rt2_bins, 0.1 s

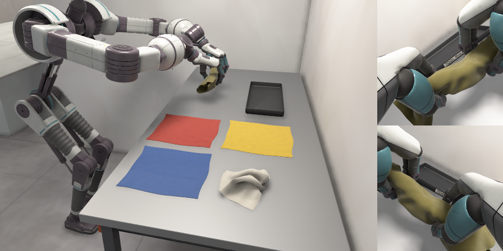R 768 142 943, 15 22 -96, 97 15 19, 17, tips 24 40 152, 29 80 154, 6 75 153. L 773 260 946, 18 -8 -98, -96 19 -19, 0, tips 22 -50 151, 29 -71 153, 6 -70 153. Base. Camera 1013 -1356 1435, -22 87 -44, 97 24 0

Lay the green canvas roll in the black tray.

0 137 127 129 127 129 128 252 128 128 128 128 128 128 128 128 128 137 127 129 128 129 128 254 128 128 128 128 128 128 128 128 128 128 128 128
